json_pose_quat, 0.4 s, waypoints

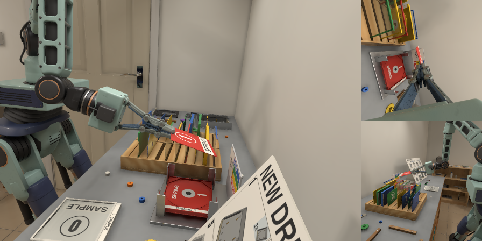R 535 -233 988, 94 15 -31, 30 12 95, 0. Base. Camera 628 -742 1178, -11 95 -29, 99 14 7
{"arm": {"position": [0.535, -0.233, 0.988], "rotation": [0.395, 0.503, 0.634, 0.434], "gripper": 0.000}, "base": [0.000, 0.000, 0.000]}

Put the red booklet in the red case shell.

{"arm": {"position": [0.537, -0.250, 0.916], "rotation": [0.417, 0.561, 0.576, 0.423], "gripper": 0.001}}
